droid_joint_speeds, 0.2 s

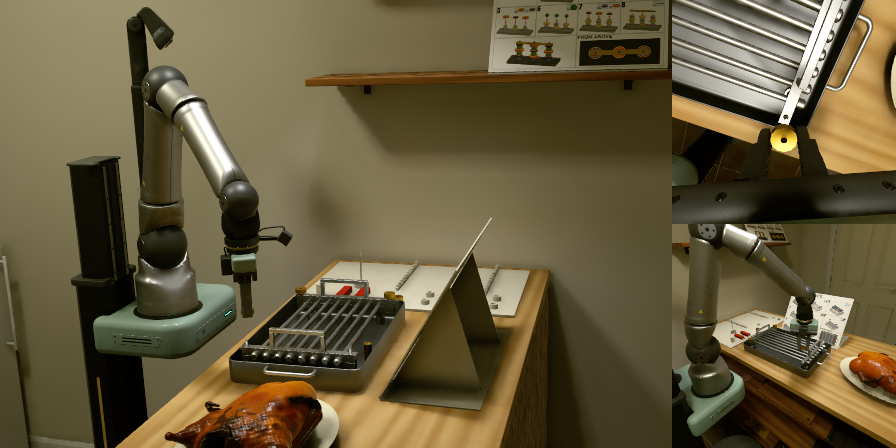R joints 38 9 2 122 0 49 -62, 357 -232 144, 0 0 -100, 44 -90 0, 26. Torso joints 496. Base. Camera 1052 -1711 690, -31 92 -23, 95 31 -4

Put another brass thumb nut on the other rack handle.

[0.05, 0.02, -0.03, -0.02, 0.02, 0.00, -0.16, 1.00, 0.000, 0.000, 0.000, 0.00]
